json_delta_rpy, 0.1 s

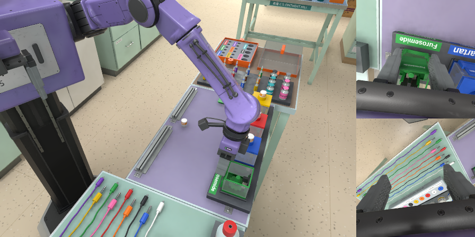R 356 -47 410, 0 0 -100, 0 100 0, 94. L 583 353 100, -1 -15 -99, -43 89 -13, 49. Base. Camera 840 -46 704, -56 48 -68, 65 76 0

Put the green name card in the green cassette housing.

{"left": {"position": {"x": -0.1, "y": -1.0, "z": -2.7}, "rotation": {"roll": 0.9, "pitch": 0.2, "yaw": 0.0}, "grip": 0.41}}
